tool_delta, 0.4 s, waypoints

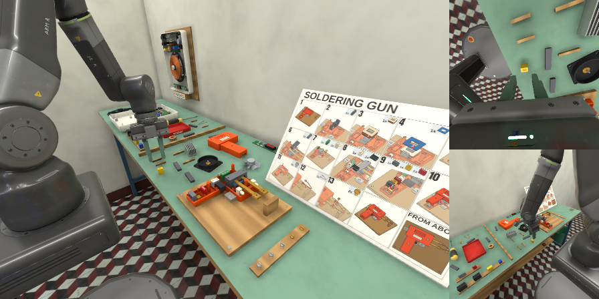R -249 331 602, 6 99 -13, 91 0 42, 31. Base. Camera 402, -3 47 88, 100 5 0

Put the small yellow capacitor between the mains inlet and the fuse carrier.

R507501539499501493500 B500500500
